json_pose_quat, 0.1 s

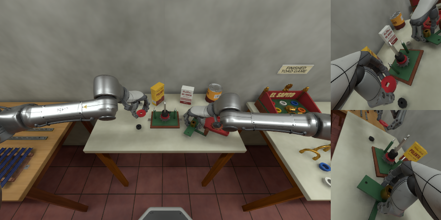R 549 -144 795, 2 3 -100, 56 83 4, 37, tips 14 22 134, 26 75 136, 7 76 135, -10 43 71. L 563 118 880, 1 0 -100, -81 58 -1, 39, tips 14 -22 134, 26 -77 136, 6 -77 135, -11 -47 60. Base. Head 0 46. Camera 136 0 1341, 69 0 -72, 0 -100 0
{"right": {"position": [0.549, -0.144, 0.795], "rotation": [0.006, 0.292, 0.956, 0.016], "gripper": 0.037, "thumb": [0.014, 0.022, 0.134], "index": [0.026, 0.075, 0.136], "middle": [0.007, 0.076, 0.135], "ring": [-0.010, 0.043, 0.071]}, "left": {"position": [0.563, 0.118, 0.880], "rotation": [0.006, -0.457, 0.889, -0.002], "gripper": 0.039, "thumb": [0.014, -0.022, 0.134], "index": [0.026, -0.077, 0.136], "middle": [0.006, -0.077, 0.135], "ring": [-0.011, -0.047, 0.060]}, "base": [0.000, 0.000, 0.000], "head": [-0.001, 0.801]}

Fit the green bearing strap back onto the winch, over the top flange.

{"right": {"position": [0.549, -0.144, 0.796], "gripper": 0.019, "thumb": [0.016, 0.044, 0.129], "index": [0.025, 0.067, 0.134], "middle": [0.007, 0.066, 0.132], "ring": [-0.010, 0.043, 0.068]}, "left": {"position": [0.577, 0.083, 0.916], "rotation": [0.008, -0.461, 0.887, 0.002], "gripper": 0.025, "thumb": [0.014, -0.044, 0.129], "index": [0.024, -0.066, 0.133], "middle": [0.006, -0.067, 0.132], "ring": [-0.011, -0.046, 0.060]}}
